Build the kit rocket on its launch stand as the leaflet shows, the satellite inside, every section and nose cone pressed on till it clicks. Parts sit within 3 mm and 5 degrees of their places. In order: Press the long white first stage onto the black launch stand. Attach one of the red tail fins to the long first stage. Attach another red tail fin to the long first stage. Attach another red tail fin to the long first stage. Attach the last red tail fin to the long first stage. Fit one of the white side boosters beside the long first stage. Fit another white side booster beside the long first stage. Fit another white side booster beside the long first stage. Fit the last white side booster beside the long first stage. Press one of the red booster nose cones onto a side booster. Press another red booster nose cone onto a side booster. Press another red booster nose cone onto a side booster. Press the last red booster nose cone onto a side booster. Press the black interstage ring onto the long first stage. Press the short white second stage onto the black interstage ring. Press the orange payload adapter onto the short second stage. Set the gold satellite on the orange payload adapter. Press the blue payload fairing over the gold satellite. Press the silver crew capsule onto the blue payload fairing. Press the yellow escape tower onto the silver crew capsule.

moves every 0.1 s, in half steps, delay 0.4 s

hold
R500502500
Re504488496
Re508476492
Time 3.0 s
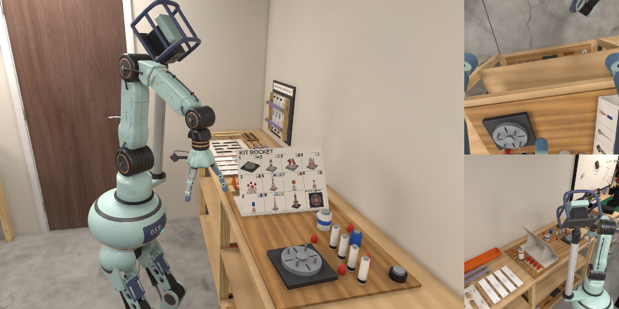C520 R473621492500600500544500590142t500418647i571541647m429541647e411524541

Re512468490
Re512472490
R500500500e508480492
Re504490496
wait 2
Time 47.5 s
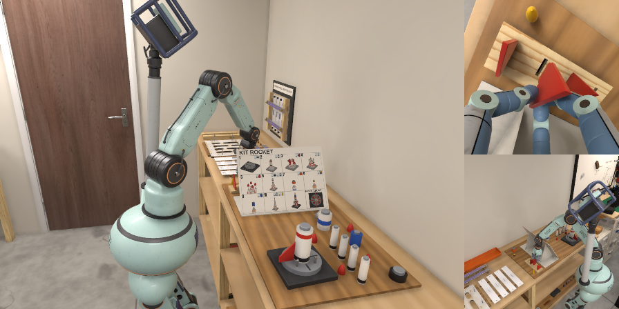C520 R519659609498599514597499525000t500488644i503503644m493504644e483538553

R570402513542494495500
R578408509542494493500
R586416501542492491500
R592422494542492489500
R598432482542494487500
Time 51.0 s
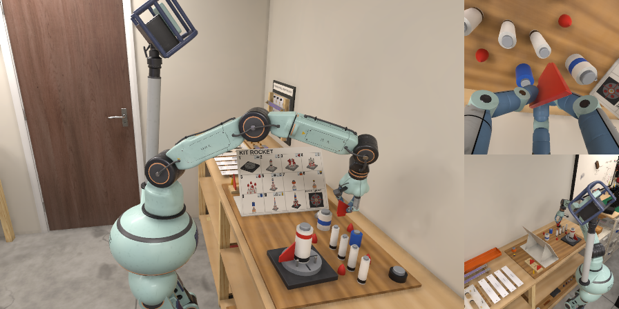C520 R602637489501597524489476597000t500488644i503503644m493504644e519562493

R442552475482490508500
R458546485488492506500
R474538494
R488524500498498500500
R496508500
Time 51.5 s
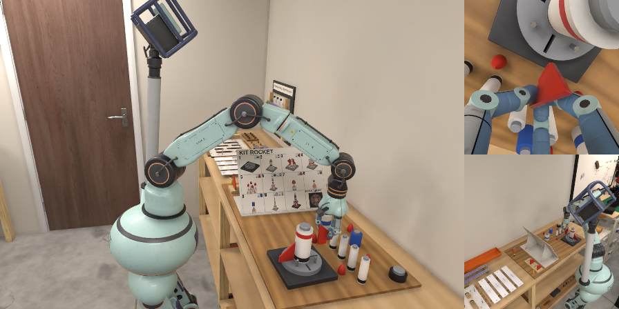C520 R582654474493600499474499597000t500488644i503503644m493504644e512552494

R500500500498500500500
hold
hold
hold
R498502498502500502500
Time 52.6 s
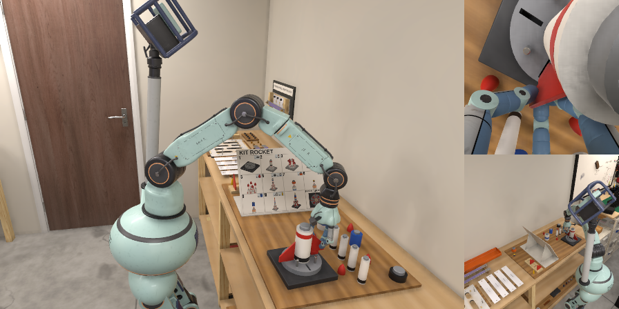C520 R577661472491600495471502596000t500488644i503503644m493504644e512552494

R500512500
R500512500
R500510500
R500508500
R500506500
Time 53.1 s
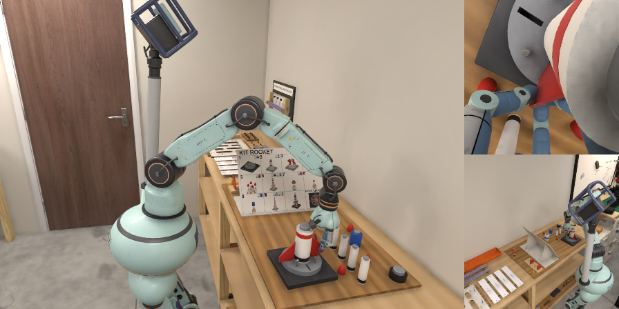C520 R577664472492600496471502596000t500488644i503503644m493504644e513553494

R500502500
hold
hold
Rt500514492i483489486m517491488
Rt500503499i496497498m504498498
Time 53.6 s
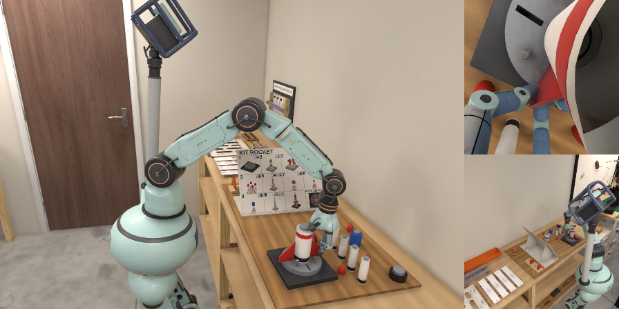C520 R577666472492600496471502596000t500488644i503503644m493504644e514554494

Rt500498500i501501500m499501500
Rt500496500i503502500m497501500
Rt500494500i507504500m495503500
Rt500492501i512506501m494504501
Rm493504502
Rt500499501i508503501m495503502
Rt500501501
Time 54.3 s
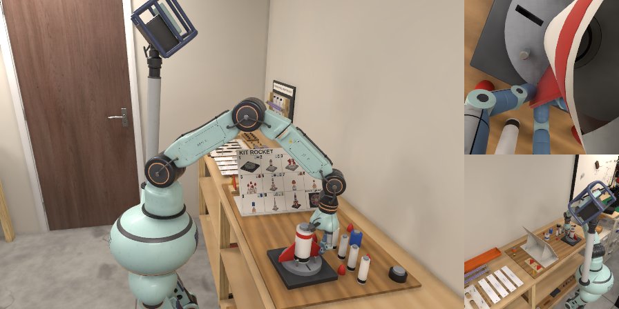C520 R577667472492600496471502596007t500484645i505505645m490505644e514554494

Ri503501501m498501501
hold
hold
Rm499501500
hold
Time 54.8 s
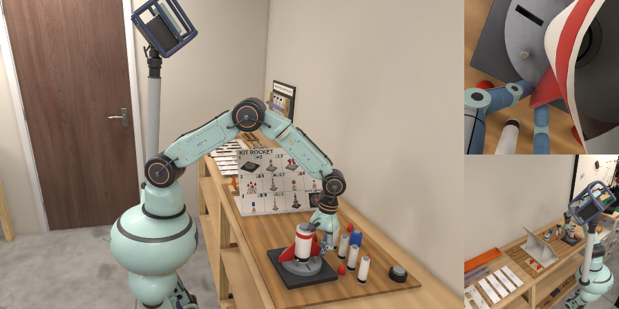C520 R577667472492600496471502596024t500479646i517510646m483509646e514554494

hold
hold
R502478502
R506454508500502500500
R518440526496504498500
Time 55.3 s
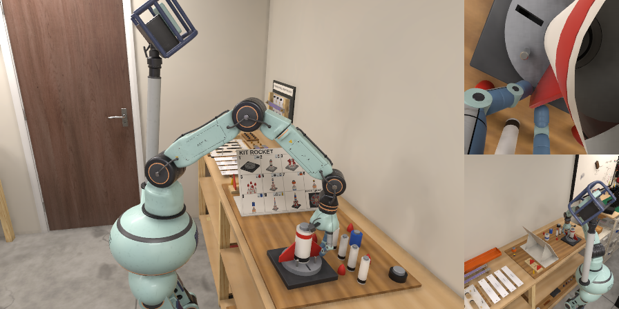C520 R577667472492600496471502596026t500479646i518511647m482510646e514554494

R525436548490504498500i499499500
R519426572484504496500t500507497i491495496m508495496
R505420590480506494500t500501500i499499500m501499500
R490418600478506492500t500509496i488493494m512493494
R480420602480508492500t500497501i502501501m498502501
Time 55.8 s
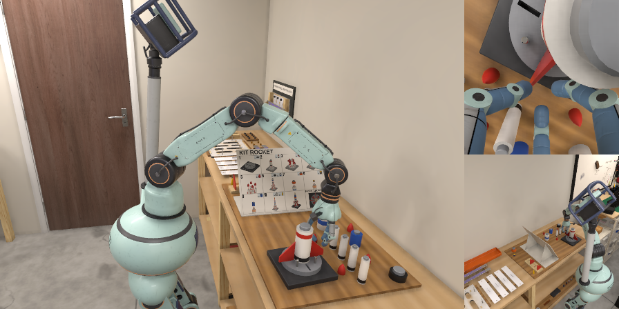C520 R579657476493600494473504596026t500479646i518511647m482511646e512551496

R474424600482510492500t500498502i503502502m497502502
R472426602482514490500
R466432603484516488500
R462436603486518486500
R460436605488522486500
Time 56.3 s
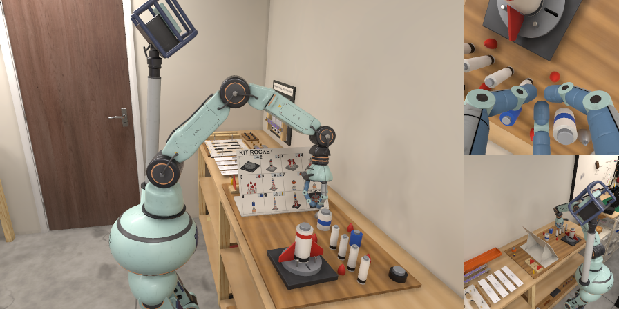C520 R578635501500597476480524595013t500484645i511507644m488507644e501539512

R458442603490524486500
R454446605492528484500
R452450605494530482500
R448456609498532480500
R446462609500534480500
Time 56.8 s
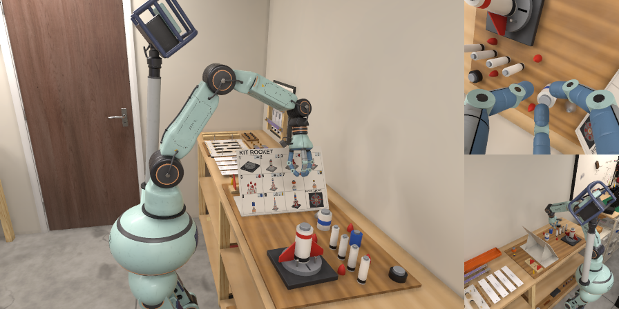C520 R567616528507592462500538592022t500481647i516509647m483510647e487530524

R444468609504534482500
R444476609508534482500
R442488609510536484500
R440498611514538486500
R438510609520540490500
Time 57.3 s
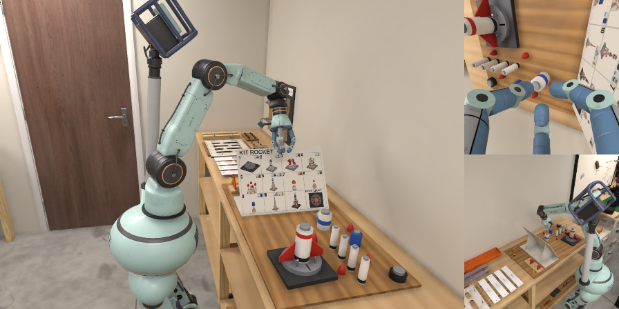C520 R553604557513589456534537586022t500481647i516510647m483510647e478528533

R436522605524540492500
R436540597528540494500
R437558589532542497500
R439574573534540501500
R441592557536540503500
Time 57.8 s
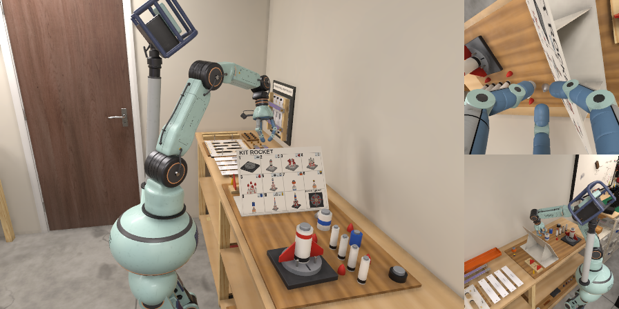C520 R536602587511593464566520572022t500481647i516510647m483510647e475529543

R447606533536538505500
R452614515532532507500
R460616499526526506500
R466614491522524504500
R474600486516518502500
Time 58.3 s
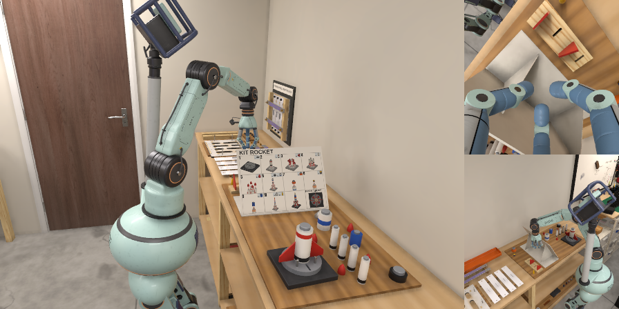C520 R518622607503599489589502546022t500481647i516510647m483510647e471529546

R478586486510512502500
R486568490506508502500
R490556492
R496532496502502500500
hold
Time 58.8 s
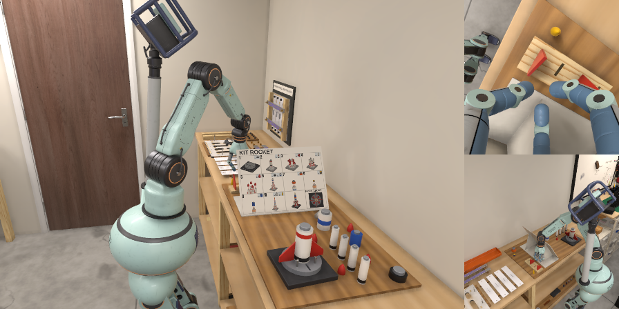C520 R508651606498600508597499526022t500481647i516510647m483510647e473530547

hold
hold
R500512500
R500524500
R500536500
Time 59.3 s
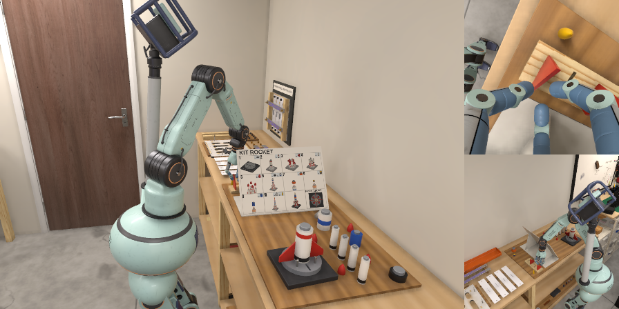C520 R506661605498599510597500523022t500481647i516510647m483510647e476533550

R500540500t500501500i499499500
R500534500t500507497i492495496m507496496
R500526500t500502500i498499500m502499500
R500514500t500508496i491495495m509494495
Rt500513493i485491490m516491491
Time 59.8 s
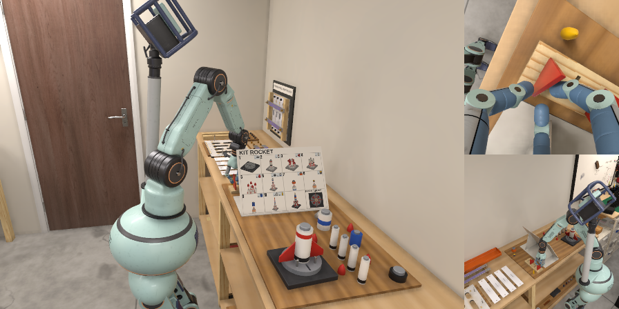C520 R506666605498599510597500523022t500481647i516510647m483510647e478536553

Rt500498501i503501502m498501502
R500500500i507503504m497501504
Rm497500504
Rt500498501m501499502
Rm504498500
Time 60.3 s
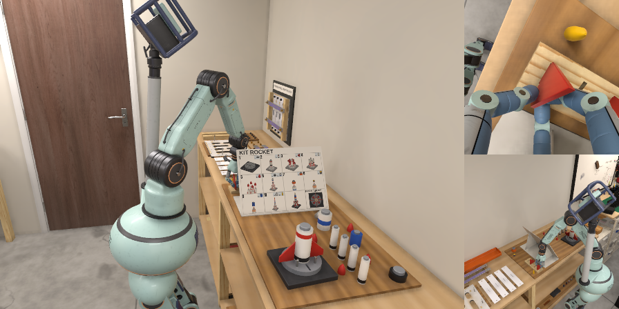C520 R506671605498599510597500523003t500488644i506505642m493505642e480539556

Rm505497500
Rm505497500
Rm505497500
Rt500506498i493496497m507496496
Rt500516492i481489489m518489486
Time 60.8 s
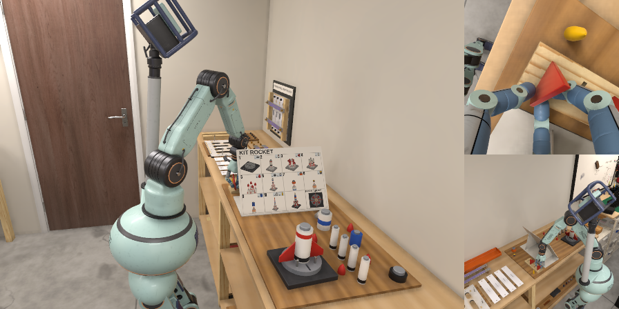C520 R506671605498599511597500523013t500484647i514508647m491505647e480539556

Rt500524486i472484479m526484475
Rt500523486i474485479m526483475
hold
hold
R500478500t500522486i476487481
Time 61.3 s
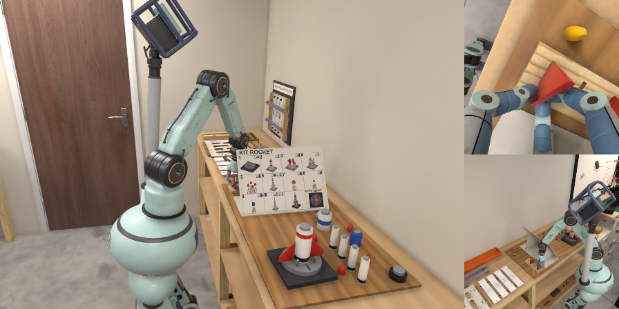C520 R506671605498599511597500523002t500487645i508505644m497503645e480539556

R504454502
R526440510500504502500
R552430521500508504500
R570422527502510504500
R580414529504512506500
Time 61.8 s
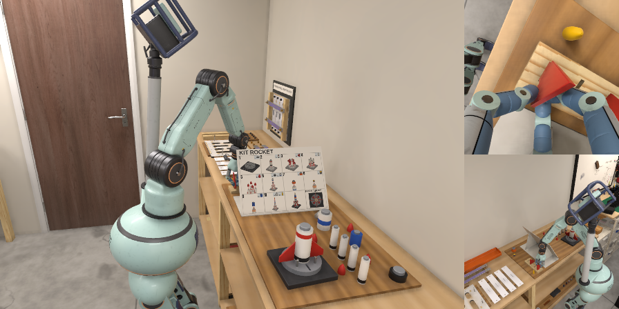C520 R506668605498599511597500523000t500488645i508504643m498503645e479538555

R582412525506512506500
R584410523506510506500
R588412519506510508500
R588416513506512510500
R590418505506514510500
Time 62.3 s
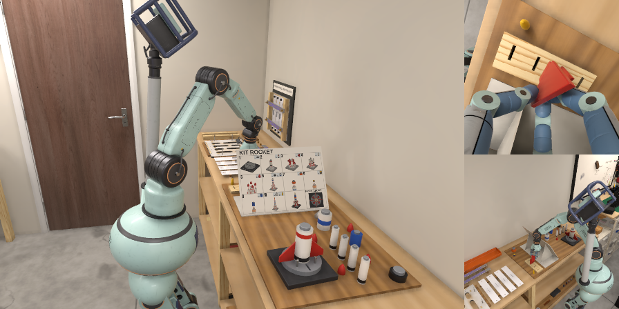C520 R522647612495599513599503515000t500488645i508504643m498503645e480535550

R592418496506516510500
R594420484506522512500
R594424474506526514500
R593430460504532514500
R587440443500536514500
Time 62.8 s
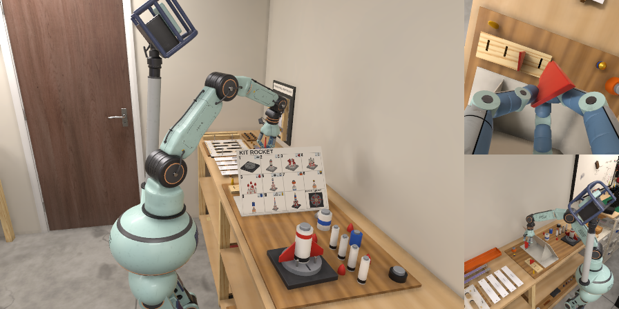C520 R546623616488598519599511503000t500488645i508504643m498503645e489540549

R579452429498542516500
R571466419496548516500
R559480411494552514500
R545494411492552514500
R533504411490552514500
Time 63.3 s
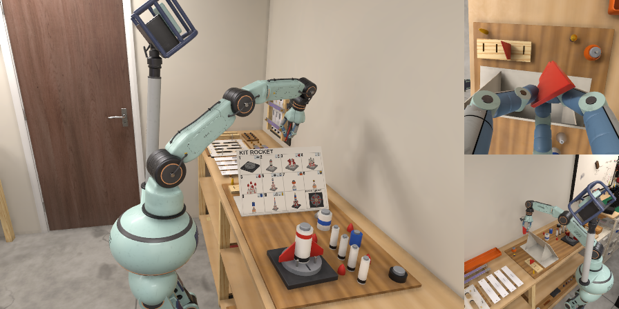C520 R570603606482595525594524476000t500488645i508504643m498503645e505554548

R527516414488552512500
R519522418488552510500
R513526418488552508500
R507530418486552508500
R505534420486552508500
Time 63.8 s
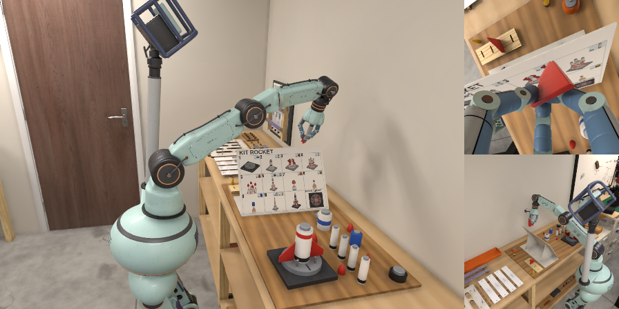C520 R584600583482595527568532434000t500488645i508504643m498503645e516563538

R503538424486550506500
R499542426484550506500
R495544426484552506500
R493546426486552504500
R491548428486550504500
